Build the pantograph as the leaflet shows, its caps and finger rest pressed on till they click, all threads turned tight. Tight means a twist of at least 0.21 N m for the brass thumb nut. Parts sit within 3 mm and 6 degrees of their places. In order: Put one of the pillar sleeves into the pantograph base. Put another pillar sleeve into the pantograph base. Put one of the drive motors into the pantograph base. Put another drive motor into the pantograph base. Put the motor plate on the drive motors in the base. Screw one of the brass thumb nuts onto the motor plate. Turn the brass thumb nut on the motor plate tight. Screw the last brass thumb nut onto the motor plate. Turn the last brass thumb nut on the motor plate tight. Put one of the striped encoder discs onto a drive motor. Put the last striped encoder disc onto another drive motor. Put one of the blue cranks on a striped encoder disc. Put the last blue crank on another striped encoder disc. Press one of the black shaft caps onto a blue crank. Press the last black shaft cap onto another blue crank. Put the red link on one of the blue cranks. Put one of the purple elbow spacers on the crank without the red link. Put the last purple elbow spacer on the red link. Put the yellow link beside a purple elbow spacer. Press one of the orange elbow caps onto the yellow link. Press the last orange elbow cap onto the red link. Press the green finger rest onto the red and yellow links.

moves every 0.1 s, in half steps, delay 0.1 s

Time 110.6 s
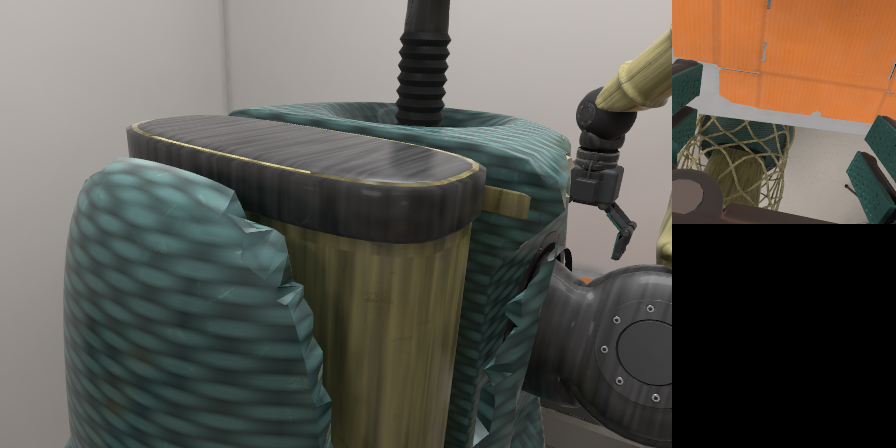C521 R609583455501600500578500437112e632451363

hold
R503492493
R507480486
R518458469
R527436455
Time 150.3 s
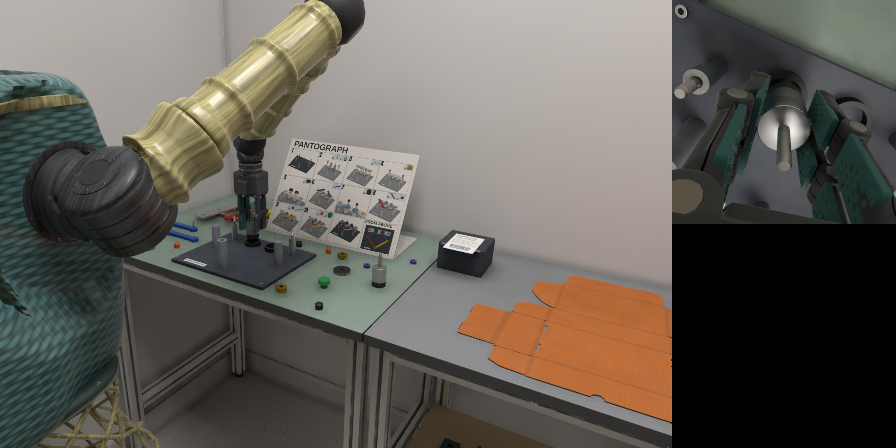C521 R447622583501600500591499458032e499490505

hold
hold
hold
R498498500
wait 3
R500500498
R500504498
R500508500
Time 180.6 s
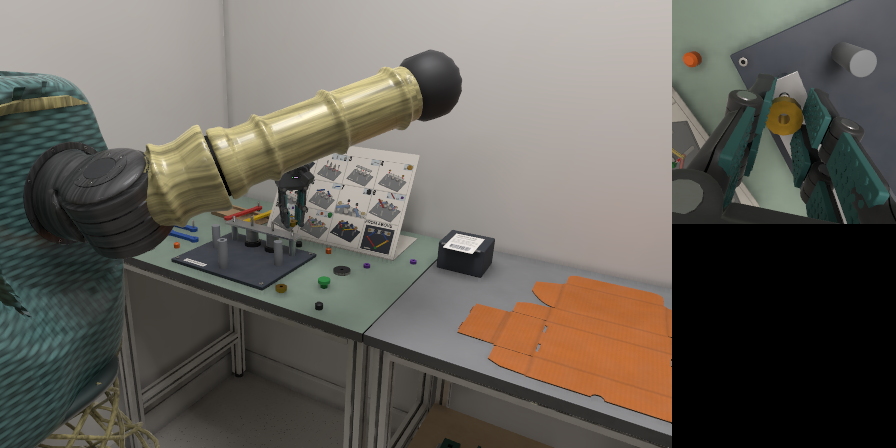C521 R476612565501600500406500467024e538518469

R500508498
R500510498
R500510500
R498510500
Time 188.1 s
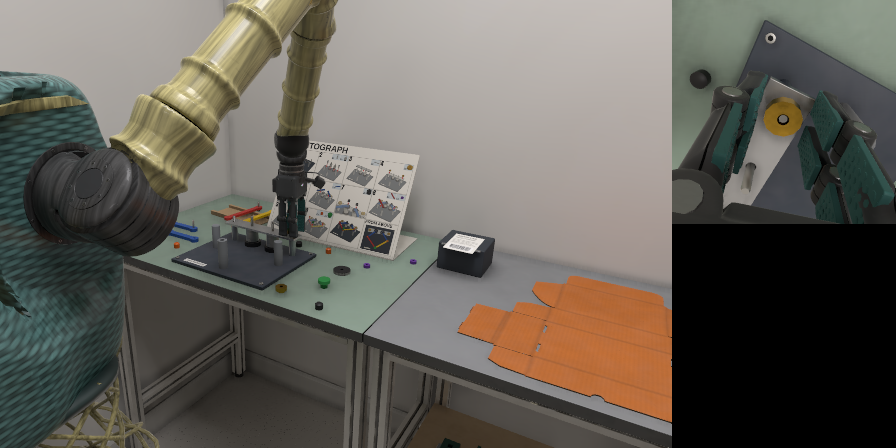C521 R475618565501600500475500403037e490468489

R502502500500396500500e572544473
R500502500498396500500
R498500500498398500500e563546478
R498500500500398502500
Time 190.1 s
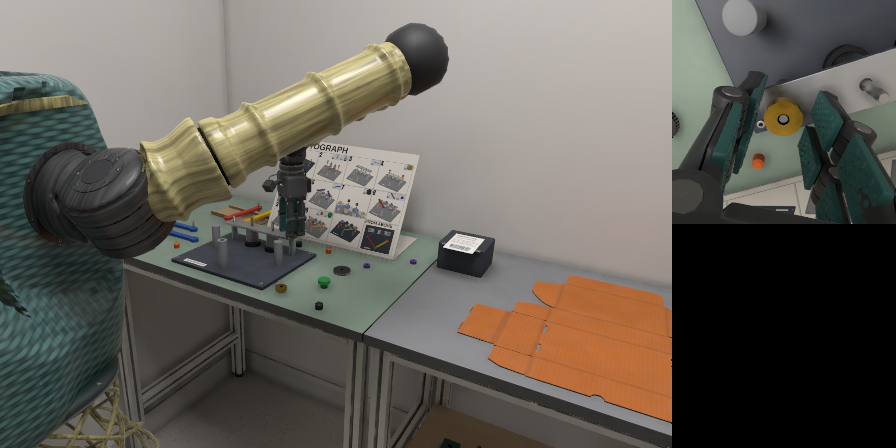C521 R475618565501600500450500586037e533508473

R498500500500396500500
R500500500498396500500e512526497
R500500500498398500500
R500500500500400500500e509520496
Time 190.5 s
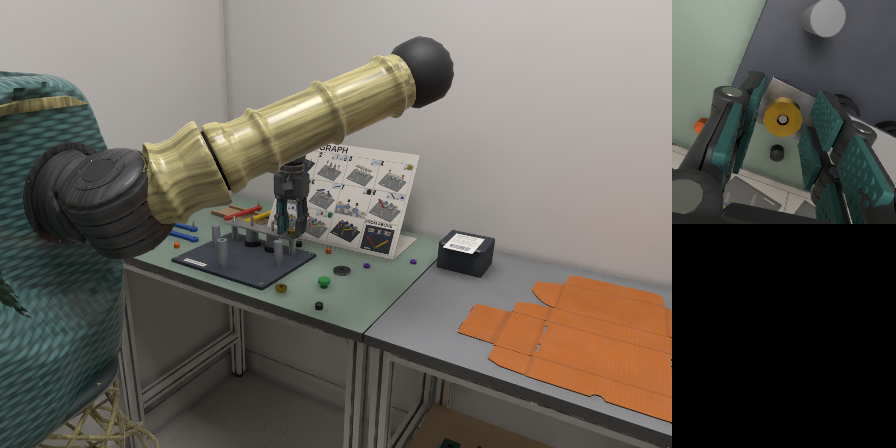C521 R475618565501600500406501535037e535513472

R498500500500412500500e515534495
R498498500500432500500
R500500500500464500500
hold
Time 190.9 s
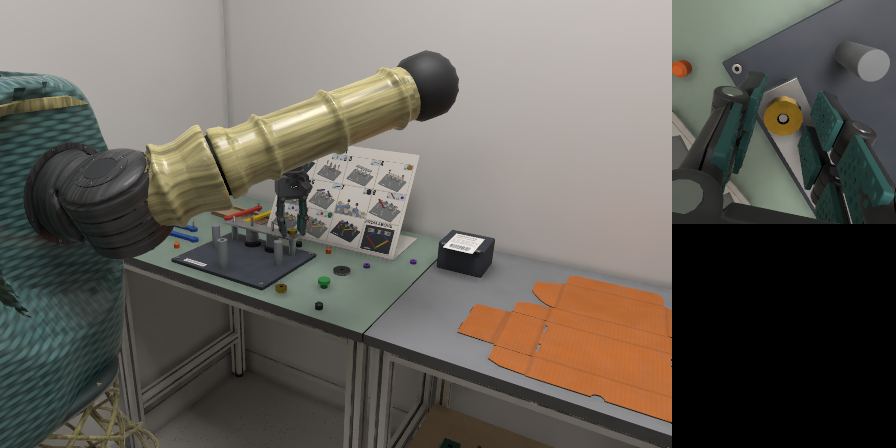C521 R476618565501600500405501468037e538519472

hold
R500500500500500500463
R500500500
hold
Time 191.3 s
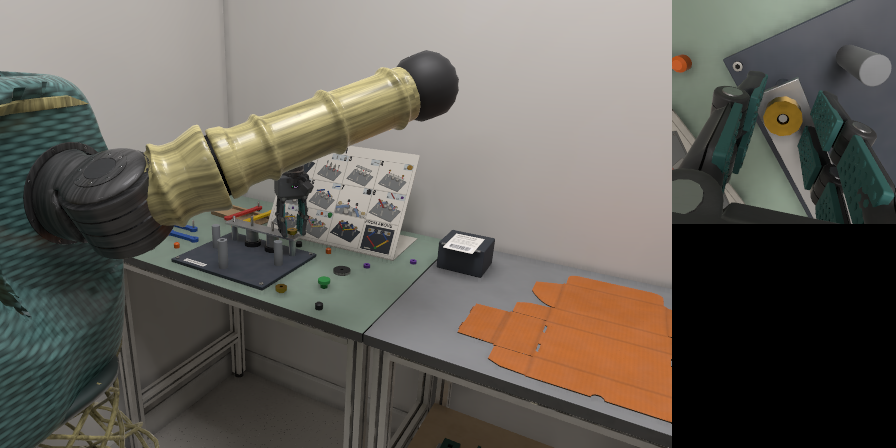C521 R475618565501600500406501466032e538519471

hold
hold
hold
hold
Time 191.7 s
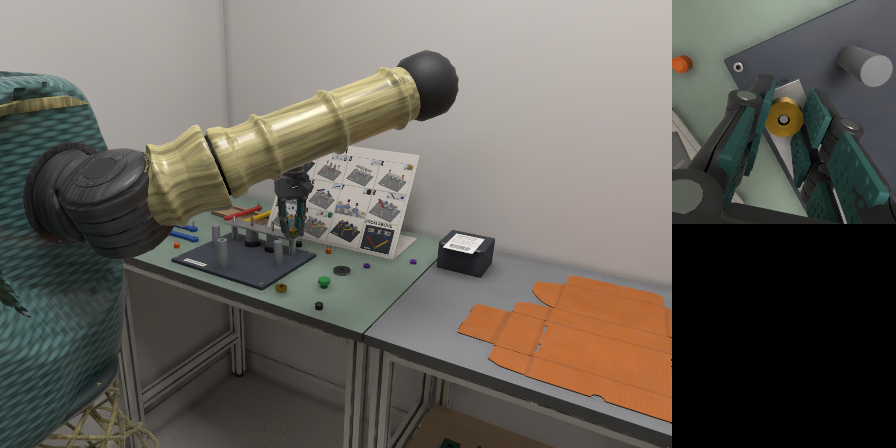C521 R476619565502600500406501467024e538519472

R498498500500504502500
R498498500500528502500e502502498
R498498500500556502500
R498498500500580502500e498490498
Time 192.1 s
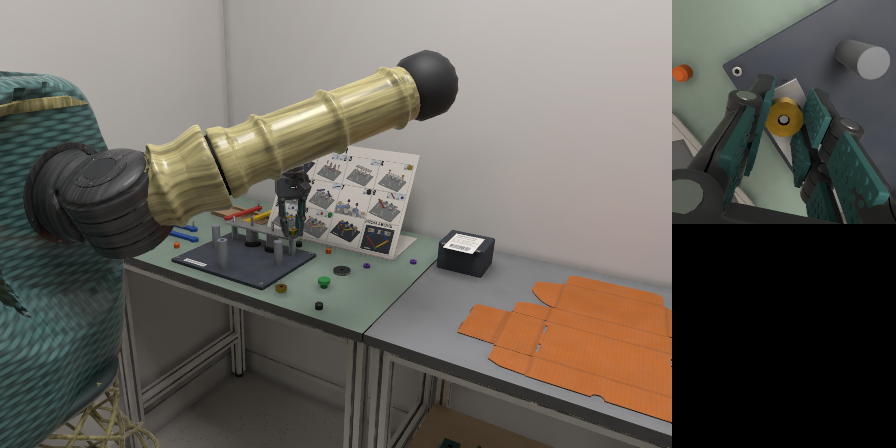C521 R476619565501600499402501481024e537519472

R498498500502596500500e498490498
R498498500502604500500
R498498500500604500500
R498498500500604500500e492480502
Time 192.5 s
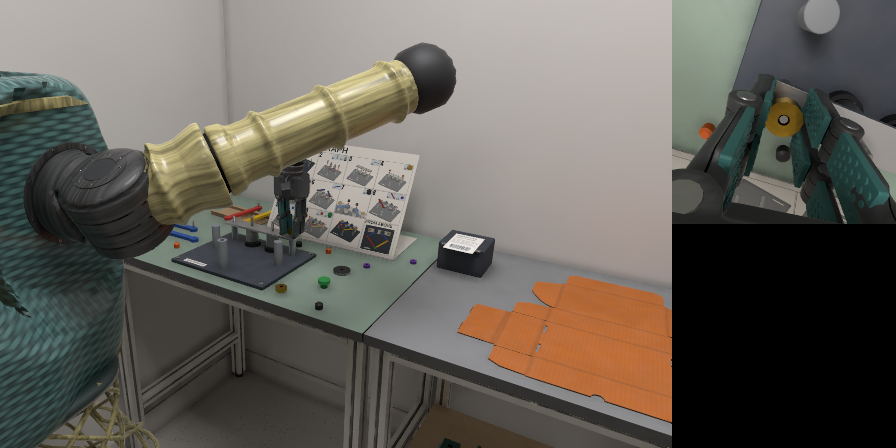C521 R476619565501600499413501550024e536516472

R498498500502604500500
R498498500502604500500e492482502
R498498500502604500500
R498498500502604500500e488478503
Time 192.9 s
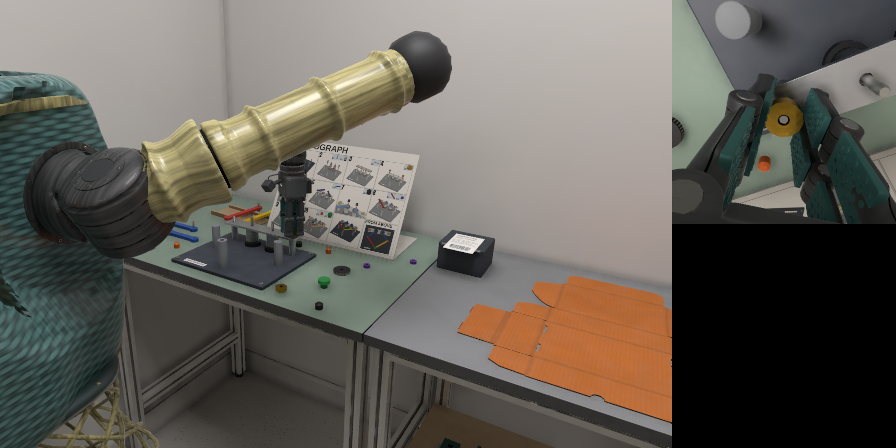C521 R476619565500600500474501597024e534511473

R498498500500604498500
R498498500500604500500e486476503
R498498498502604498500e486476503
R498498498500602498500
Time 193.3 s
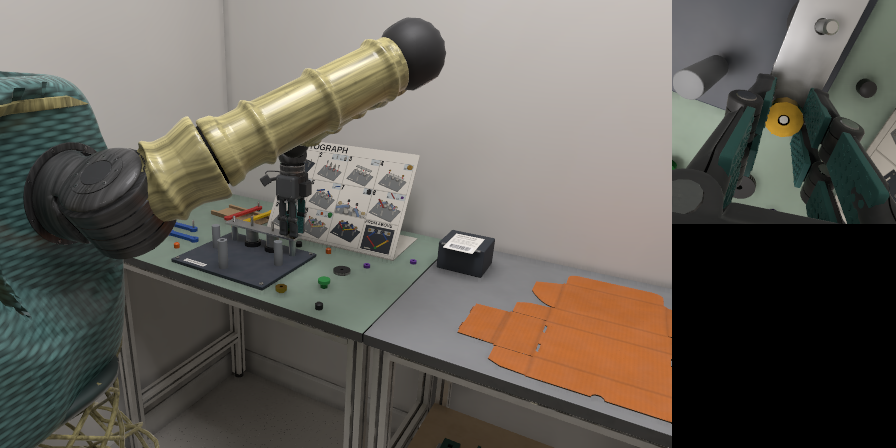C521 R476619565500600500550500587024e531506474

R498498498500604500500e481470508
R498498498500604500500
R498498498500604500500e477468509
R498498498500604498500e477470509
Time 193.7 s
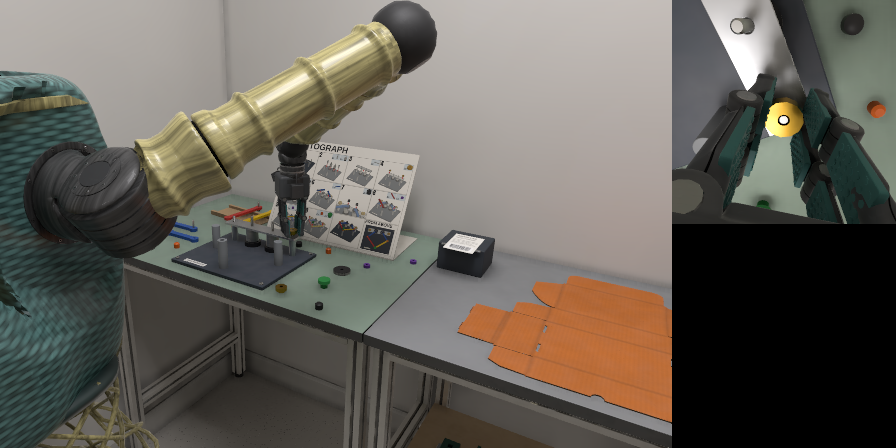C521 R476619565500600500593500535024e527500475

R498498498500604498500
R498498498500602500500e468462513
R498498498500604500500e468462511
R498498498500604498500e464462514
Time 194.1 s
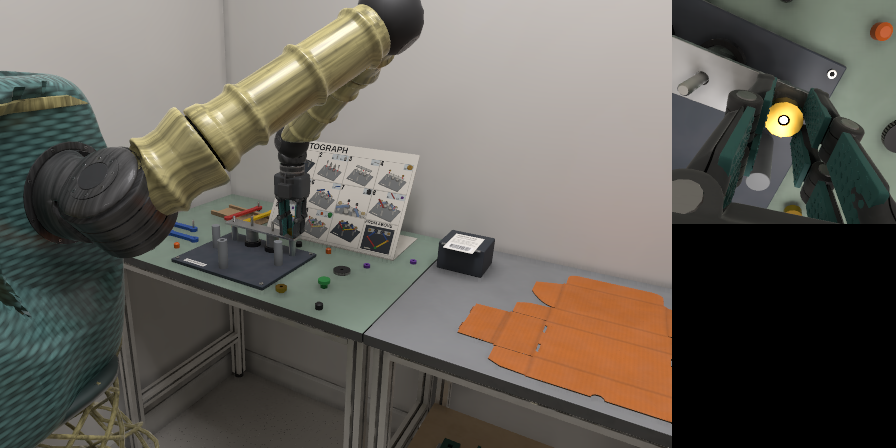C521 R476619565501600500587500450024e522492478

R498498498500604498500
R498498498500604500500e455456516
R498498500500602500500
R498498498500602500500e447456520
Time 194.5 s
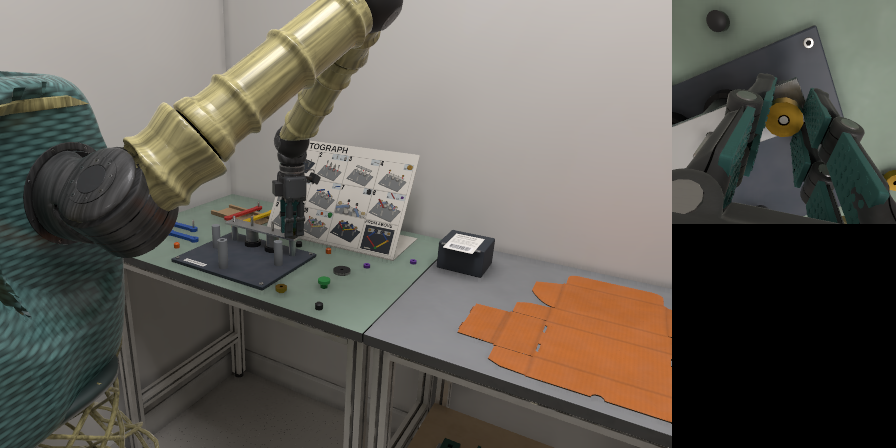C521 R476619565501600500535500407024e513484481

R498498500500604500500e445458521
R498498500500604500500e440458524
R500498500500604500500
R500498500500604500500e430460526
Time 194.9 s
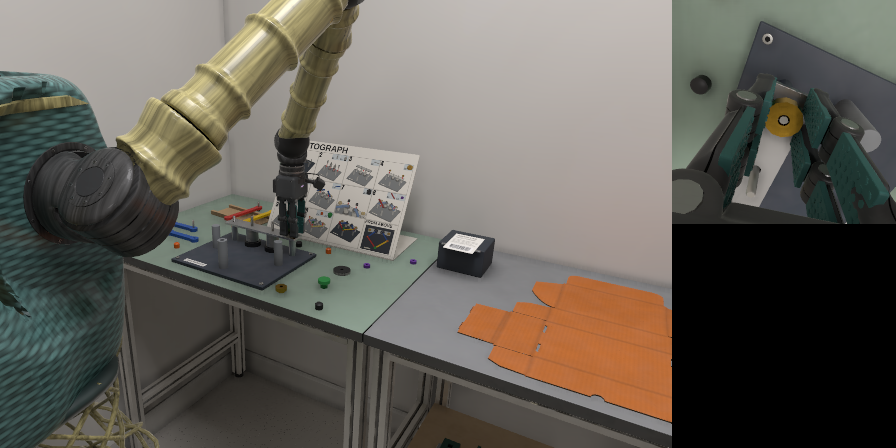C521 R475619565501600500460500408024e501474486

R500498500500602498500
R500498500500588498500e406460536
R500498500500570498500e398462537
R500498500500540498500
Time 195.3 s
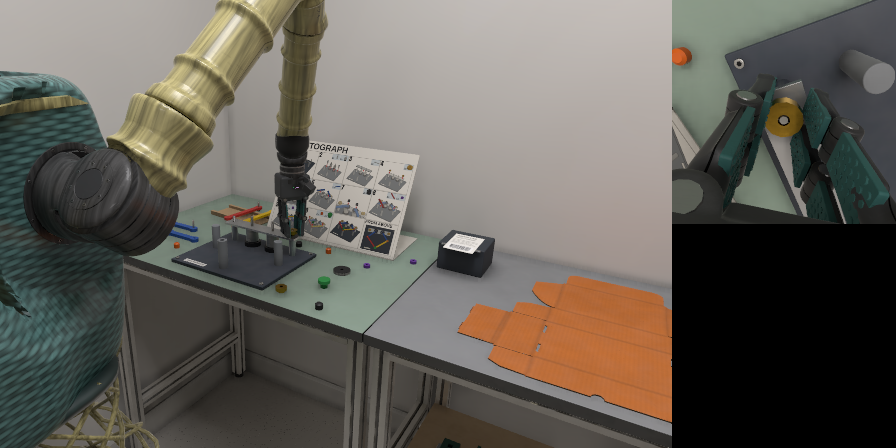C521 R475619565500600500409500459024e484466492

R500498500500514498500e468490511
hold
hold
R500498500500498498513
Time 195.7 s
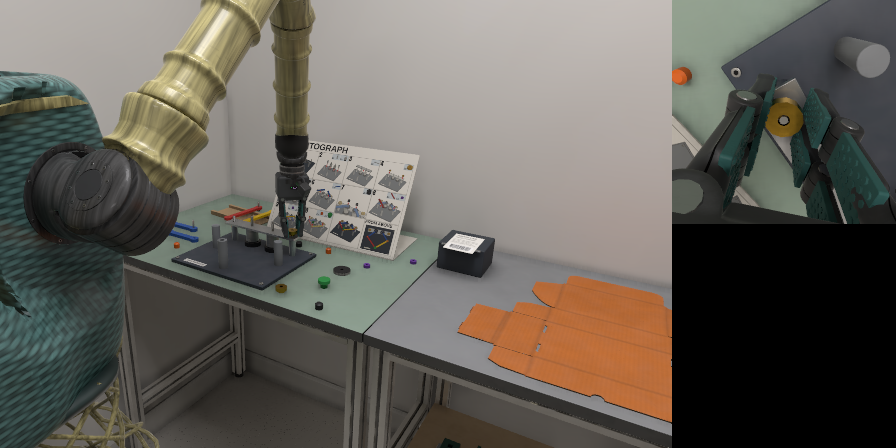C521 R475619565500600500403500477024e475463495

hold
hold
R500498500500500500500
R500500500500496500500
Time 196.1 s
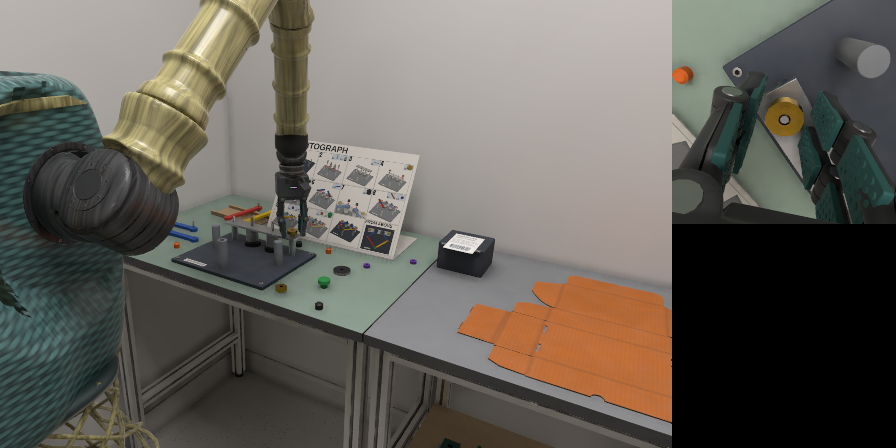C521 R475619565501600500403501477037e475463495

R500500500500472500500e491498504
R498500500500444500500e489498505
R496498501500418500500
R498500498498404500500
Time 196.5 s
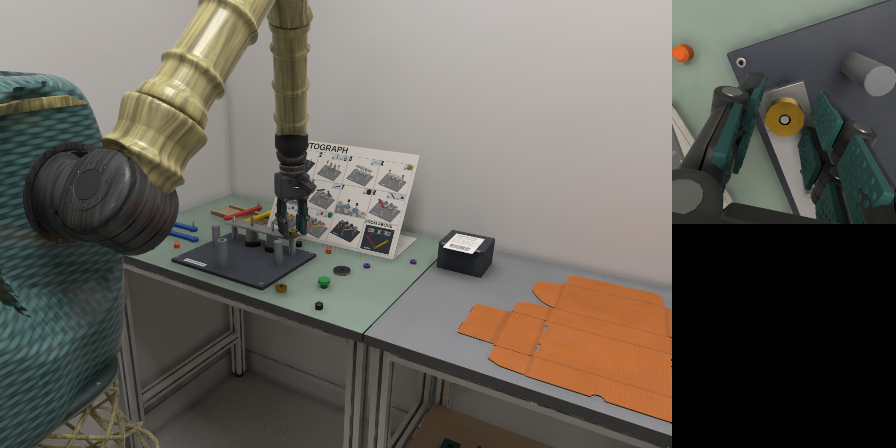C521 R475619565501600500410501457037e474462496

R502502498498398500500e572526473
R500500500500396500500
R498500500500396500500e577534470
R498500500500396500500
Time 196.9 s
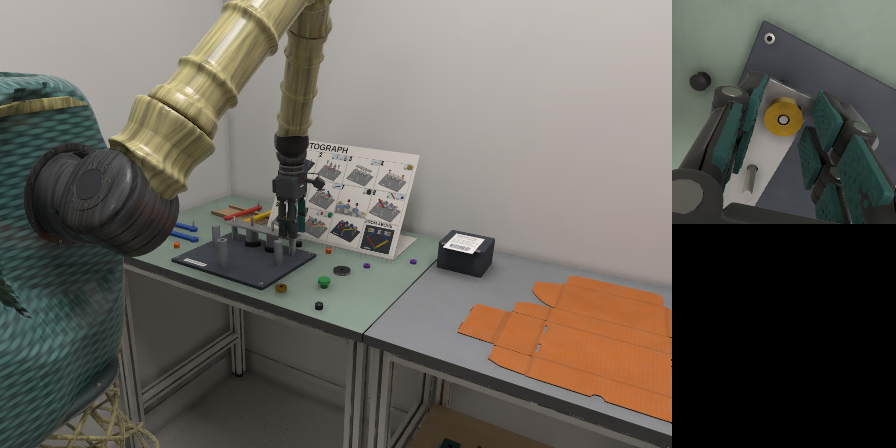C521 R475619565501600500473500404037e487467491

R500500500498396500500e576542473
R500500500498396500500
R498500500500396502500e566546475
R498500500500398502500
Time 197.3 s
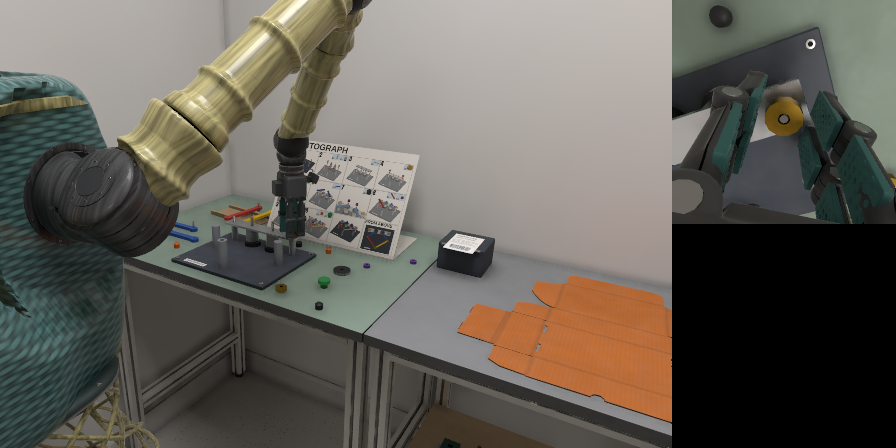C521 R475619565501600500541499409037e503476485

R500500500500398500500e555546479
R498500500500396500500
R498500500500396500500e545544484
R498500500500396500500
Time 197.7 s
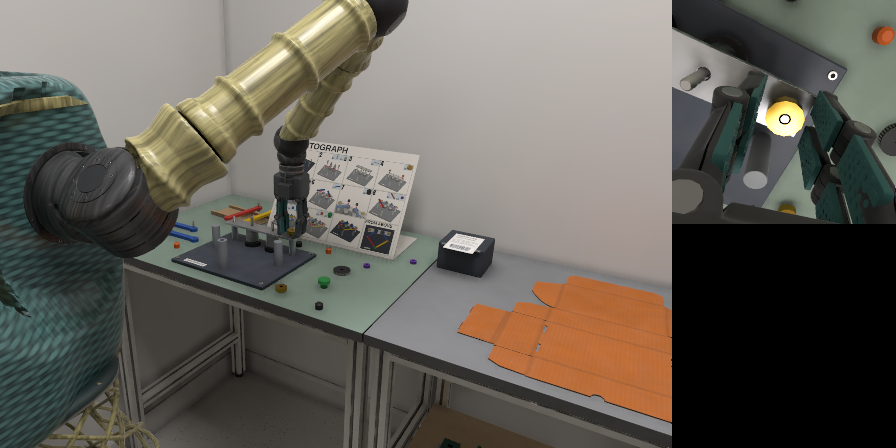C521 R475619565501600500596499473037e515485480

R500500500500396500500e536542486
R500500500500398500500
R500500500500398500500e530538489
R498500500500396500500
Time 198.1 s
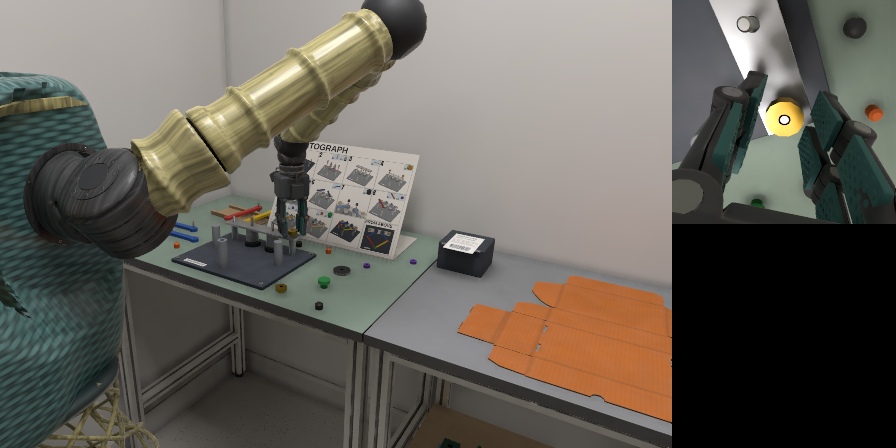C521 R475619565501600500592499540037e523494477

R498500500500396500500e526536490
R498500498498398500500
R500500500498396500500e521532491
R500500500500396500500
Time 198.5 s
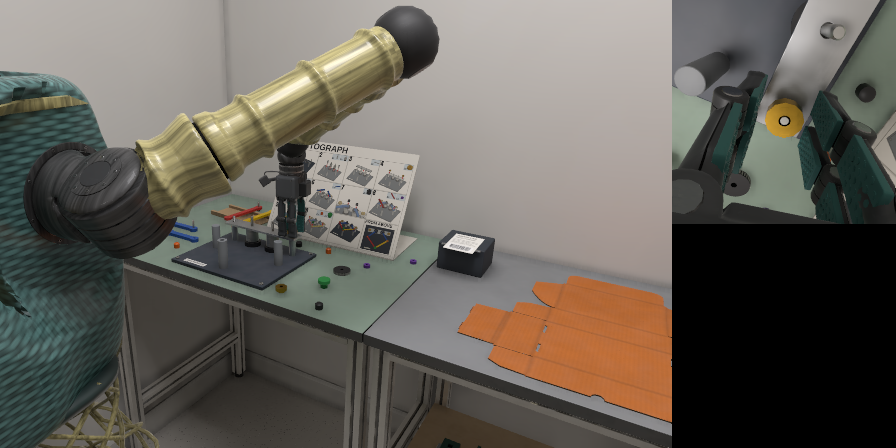C521 R475619565501600500527500596037e528502475

R498500500500398500500e519528492
R500500500500396500500
R500500500500396502500e515526495
R498500500500396500500e515526495
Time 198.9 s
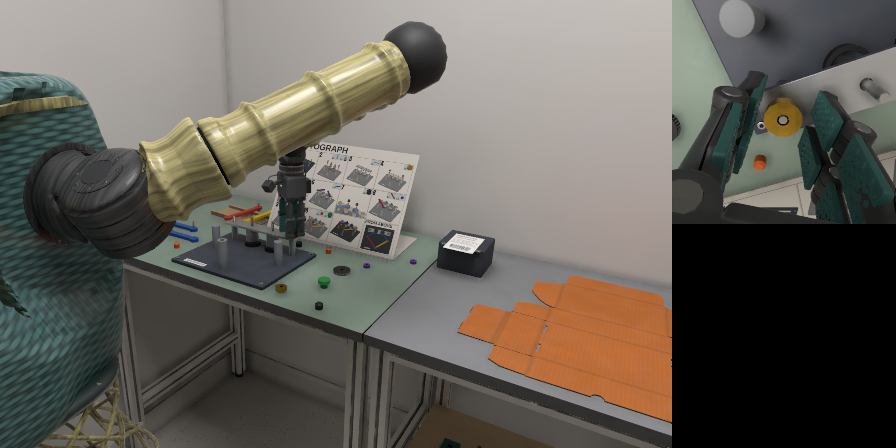C521 R475619565501600500451501587037e532508474

R498500500500396500500
R498500500500396500500e511522495
R500500500500398500500
R500500500500400500500e509520496
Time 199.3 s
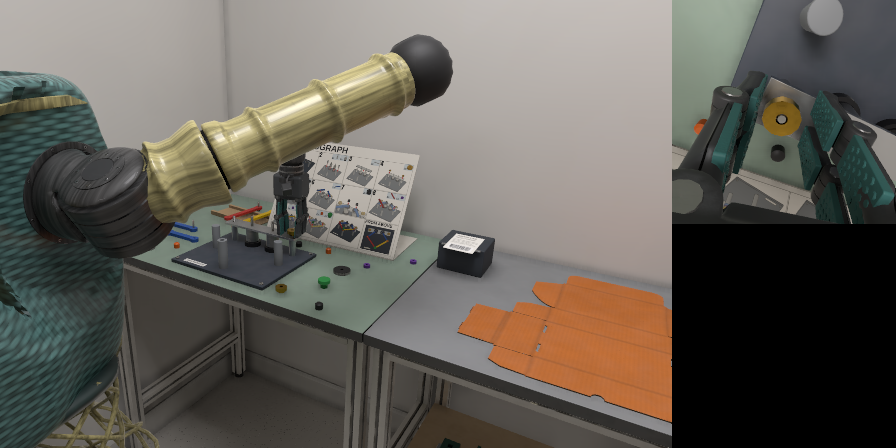C521 R475619565501600500404501527037e535513473

R498498500500412500500e515532493
R500500498498428500500e513532495
R500500500500460500500
hold
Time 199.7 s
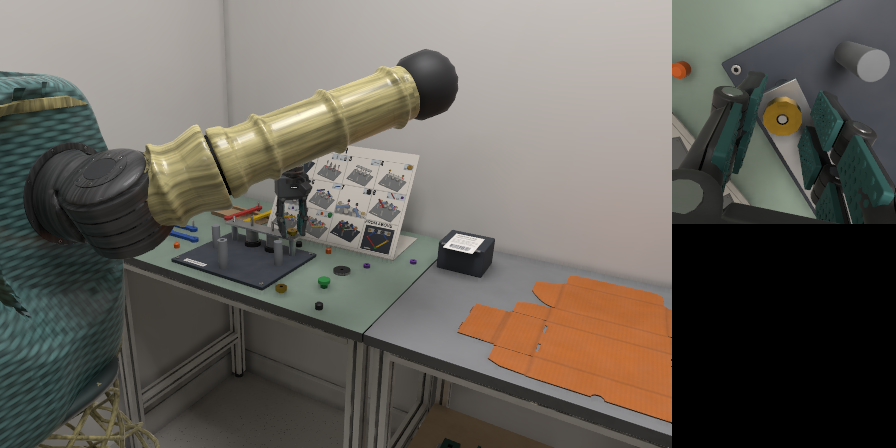C521 R475619565501600500405501468037e537518472

R498498500500498500500
R500500500500500500463
R500500500
hold
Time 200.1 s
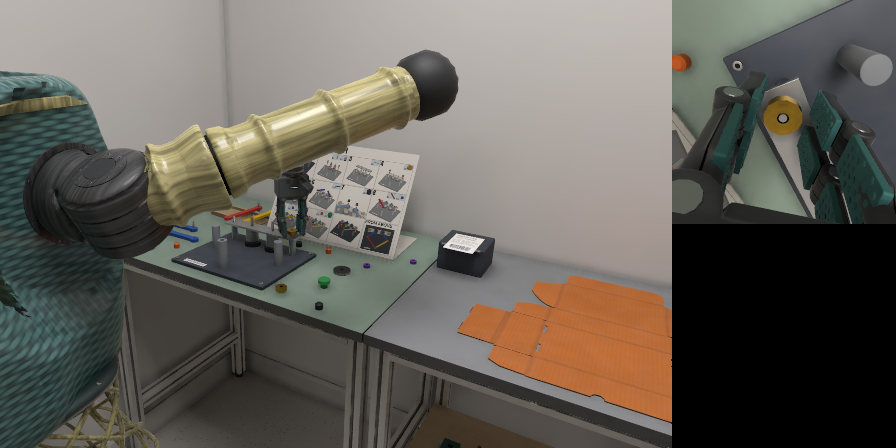C521 R475619565501600500406501466029e538519471

hold
hold
hold
R498498498500528500500
R498498498500560500500e497494503
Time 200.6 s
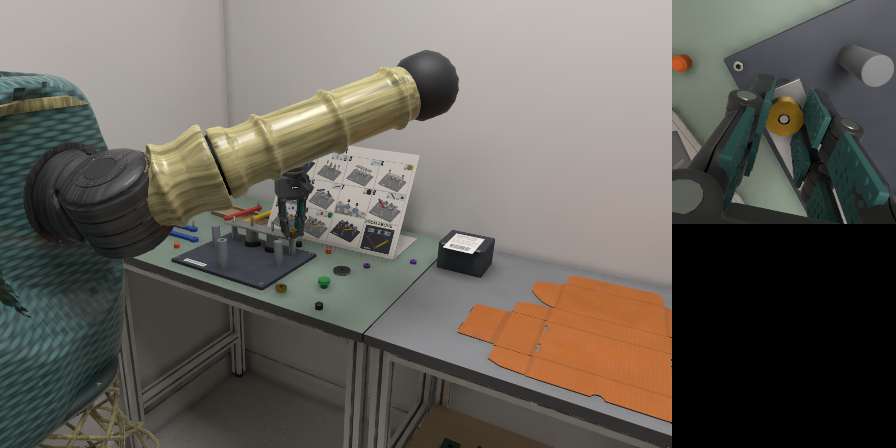C521 R476619565501600500406501466024e538519471

R498498498500582500500
R498498498500596500500e493486504
R498498498500604500500
R496498499500604500500e491482504
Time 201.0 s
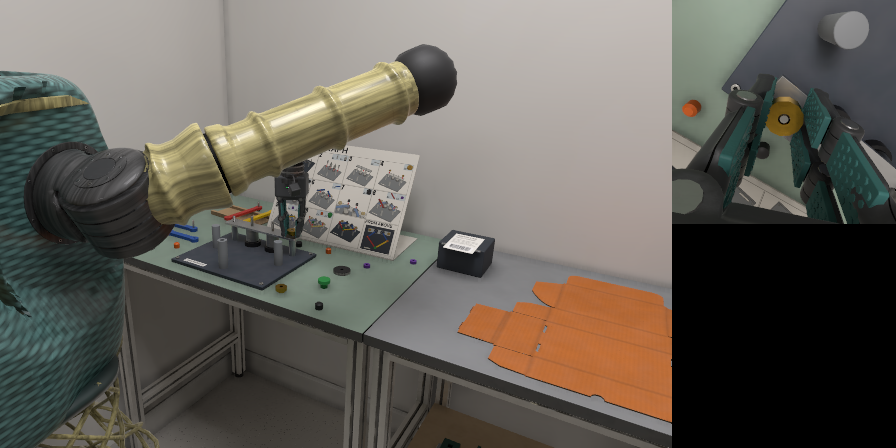C521 R476619565501600500403501523024e536516472

R496500499500604500500
R496500499500604500500e491482504
R496500499500606500500
R496500499500606500500e489478505
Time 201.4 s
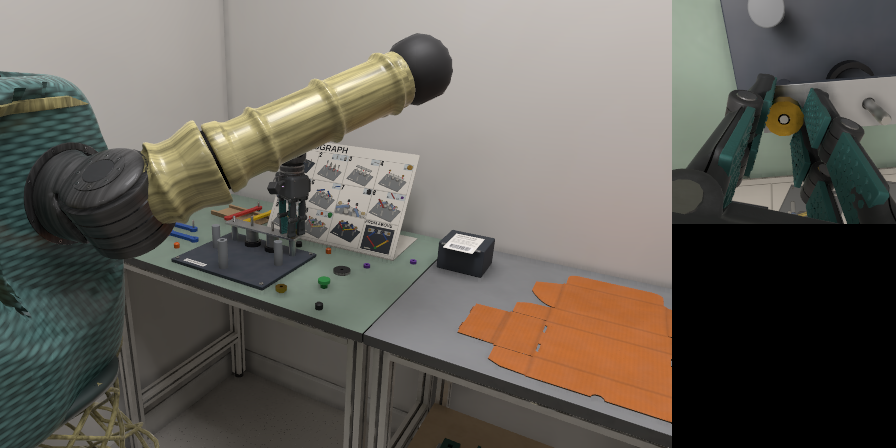C521 R476619565501600500447501585024e534512473

R496500499500604500500
R496500499500604500500e487476505
R496500499500604500500
R496500501500606500500e485474505
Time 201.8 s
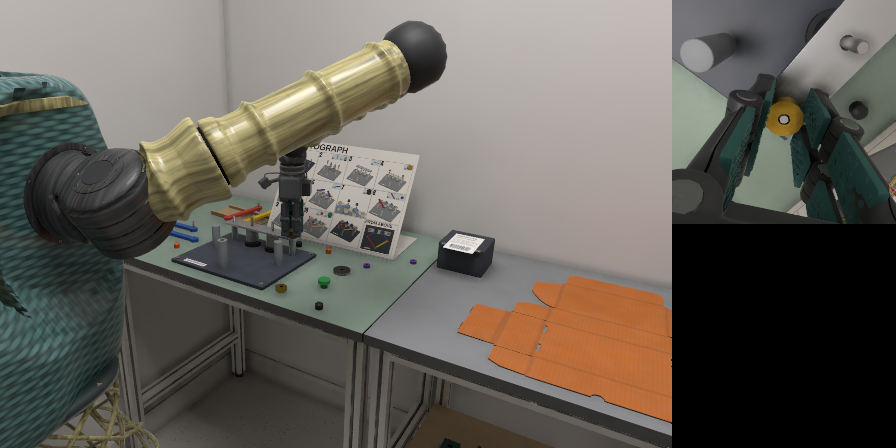C521 R476619565501600500522500598024e532507474

R496500501500606500500
R496500501500606500500e481472508
R496500501500606498500e481470508
R496500501500604498500
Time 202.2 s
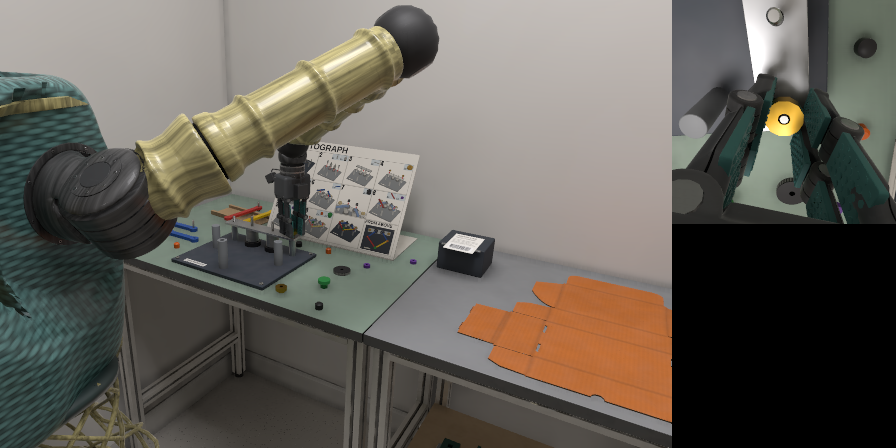C521 R476619565500600500585500553024e528501475

R496500501500604498500e474462510
R498500500500606498500
R498500500500604498500e468462513
R498500500500604498500
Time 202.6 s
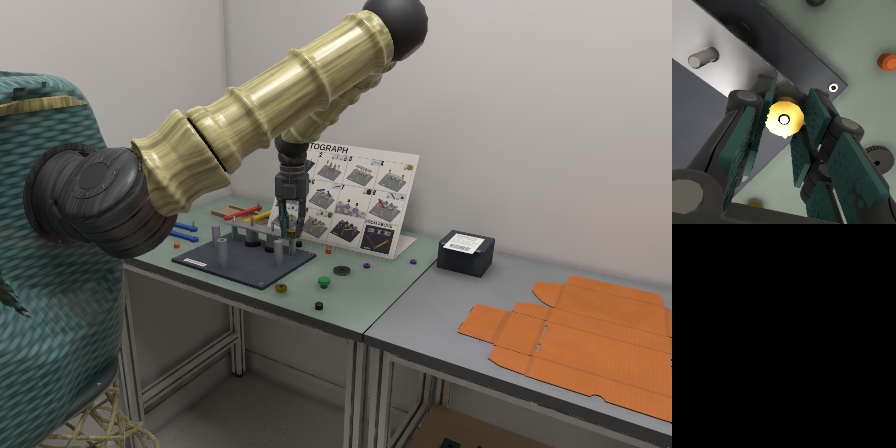C521 R476619565500600500599500487024e522494477

R498500500500606498500e459458518
R498500500500604498500
R498500500500602498500e453456519
R498500500500604498500
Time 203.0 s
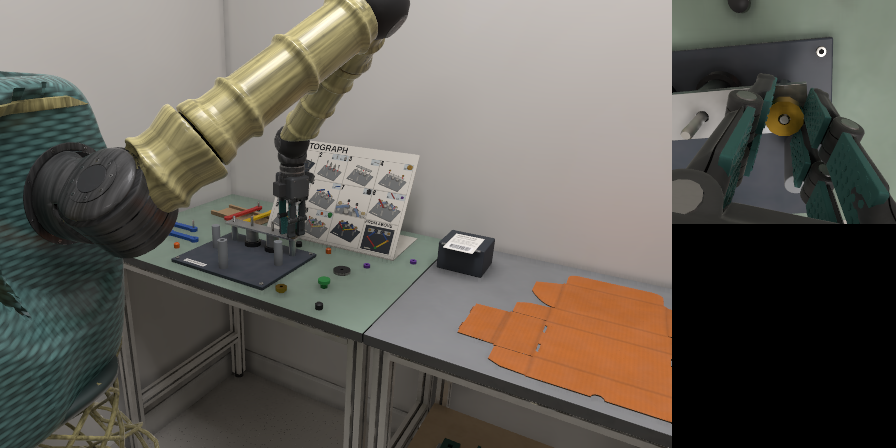C521 R475619565500600500561500421024e514485481

R498500500500604498500e444456523
R498500500500604498500
R498500500500604498500e434456525
R500500500500604498500
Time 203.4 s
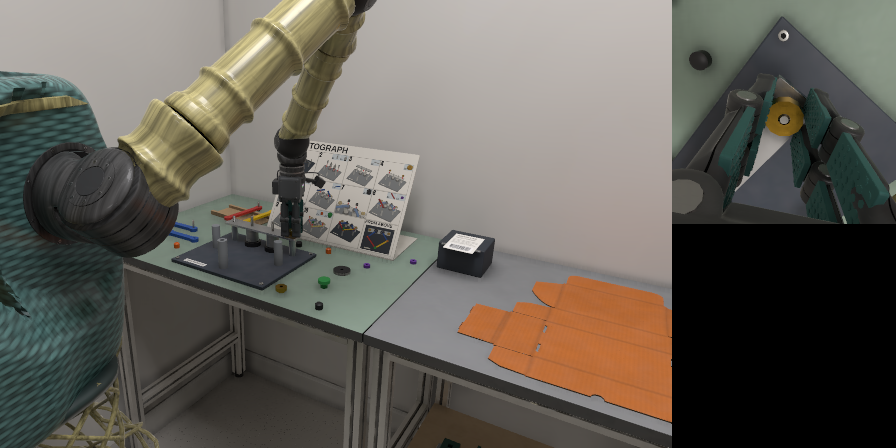C521 R475619565501600500478500403024e502476485

R500500500500604500500e427460529
R500500498500600500500
R500500498500588498500e406462536
R500500500500570498500e396466538
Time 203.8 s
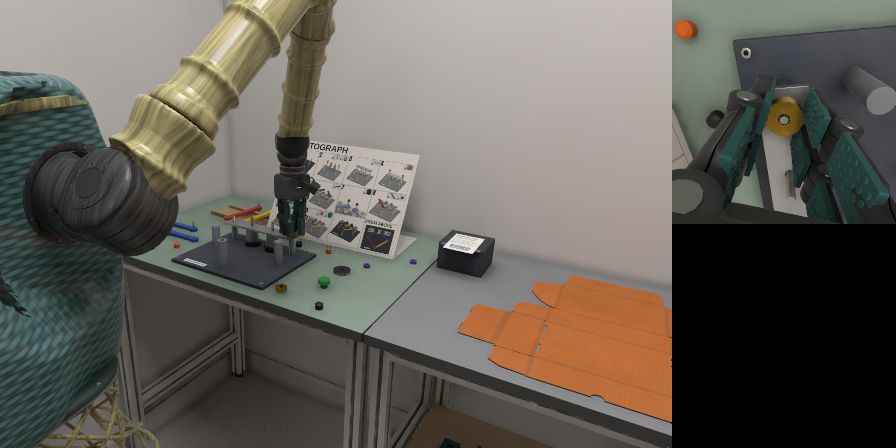C521 R475619565500600500416500446024e487467491

R500498500500540498500
hold
hold
R500498500500500498513
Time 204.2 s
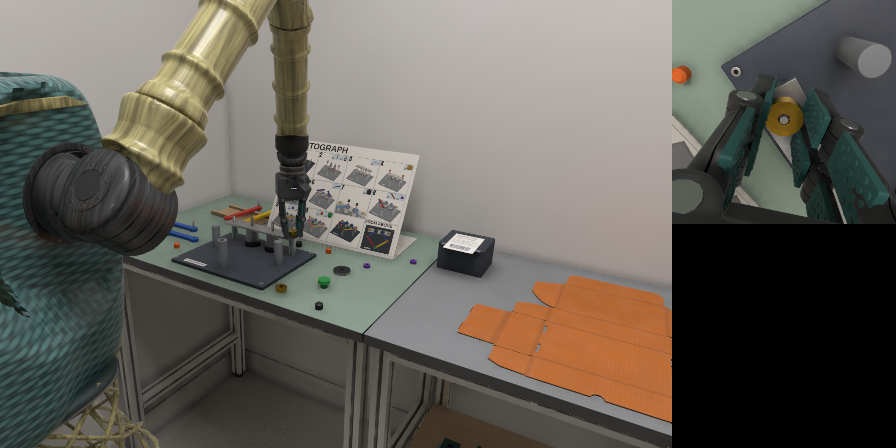C521 R475619565500600500403500477024e474463496

hold
hold
hold
R500500500500494500500e491498506
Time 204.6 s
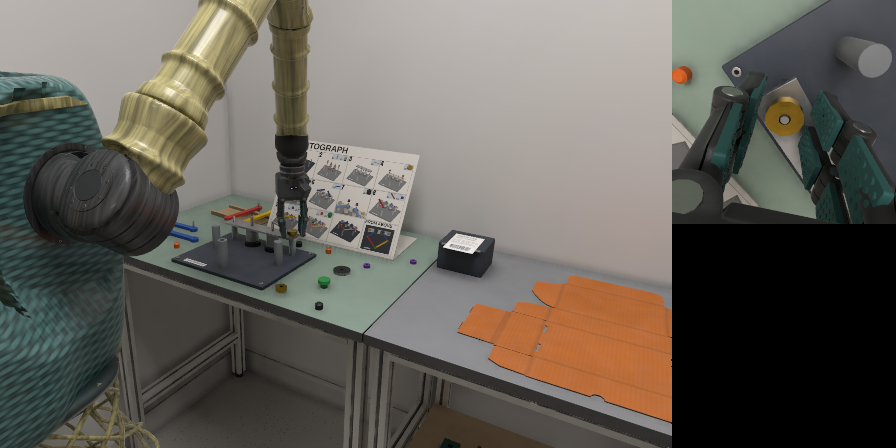C521 R475619565501600500403501477037e474463496

R500500500498472500500e487498507
R498500500498444500500e491498504
R498500498500420500500
R500500498500404500500e557514479
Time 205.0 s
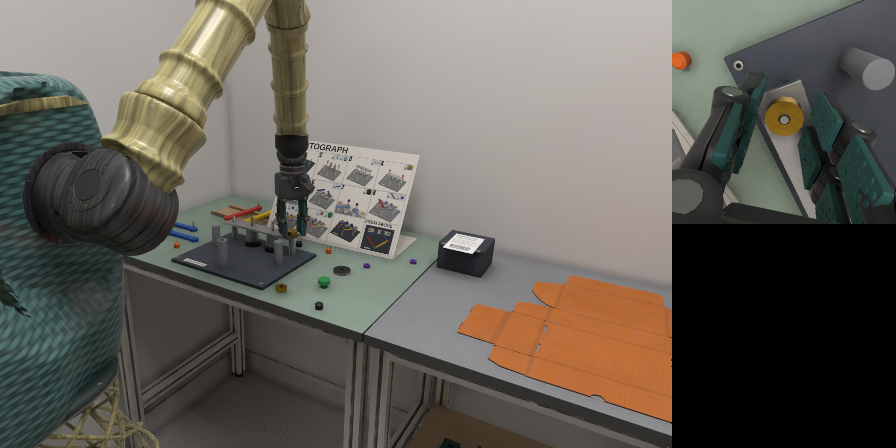C521 R475619565500600499410500457037e472462497

R500500500500396500500
R500500500500396500500e578528472
R498500500500398500500
R500500500500398500500e577538470
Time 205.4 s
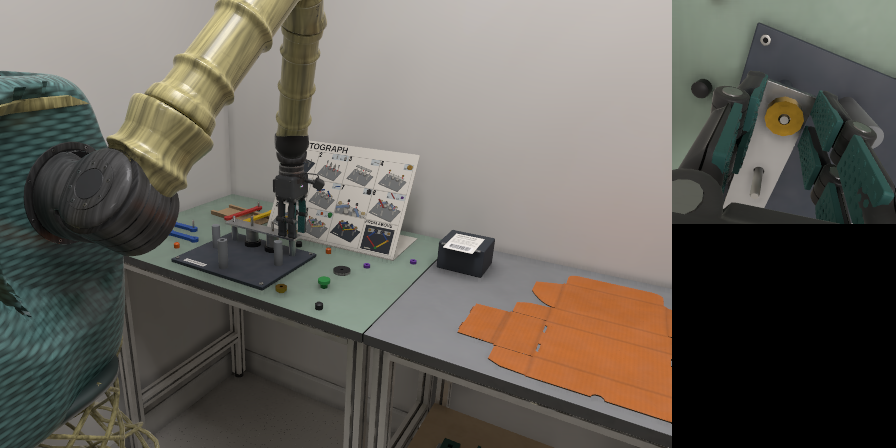C521 R475619565501600500464500407037e486466492

R500500500500396500500
R500502498498396500500e572544473
R498500500498398500500
R498500500500398500500e563546478
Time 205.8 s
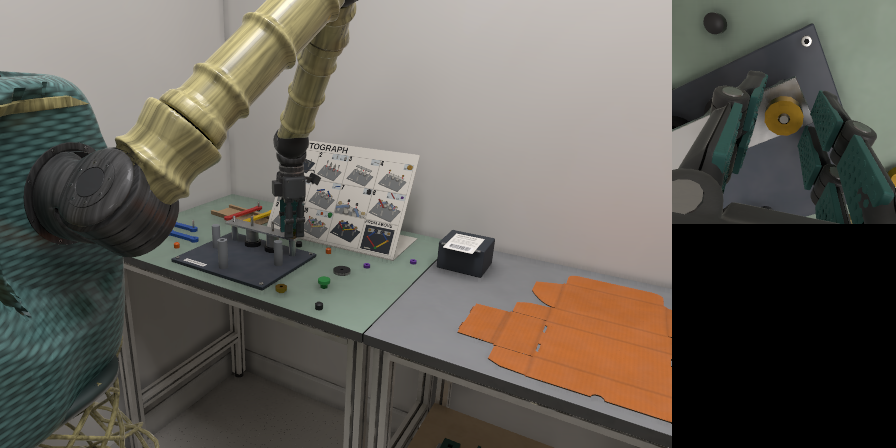C521 R475619565501600500532500405037e502475486

R500500500500396500500
R500500498500396500500e553546480
R498500500500398500500
R498502500498398500500e542544484
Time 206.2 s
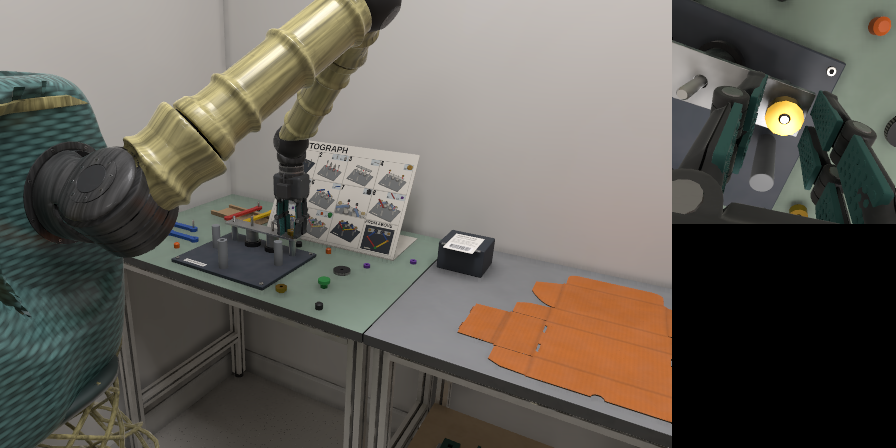C521 R475619565501600500589499455037e514485481

R500500500498396500500
R500500500500398502500e536540486
R498498500500398502500
R498500500500396500500e528538489
